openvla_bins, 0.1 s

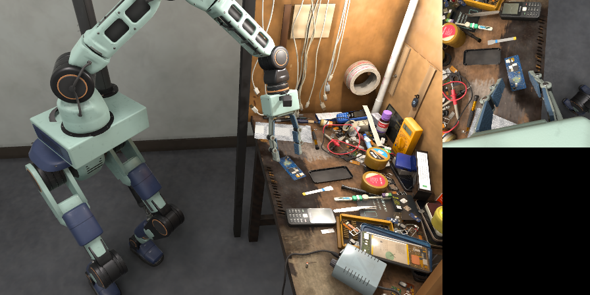R 201 12 1043, 19 95 26, -91 27 -31, 65. Camera 727, 0 -77 -64

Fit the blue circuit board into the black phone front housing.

128 130 130 129 128 128 121
